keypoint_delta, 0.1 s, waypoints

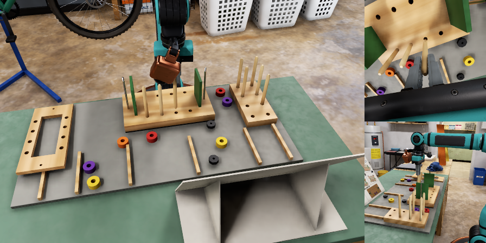R -31 561 770, 0 100 0, 100 0 4, 11. Camera 749, -1 70 72, 100 1 0

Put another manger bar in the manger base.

R501524499511500502489500501
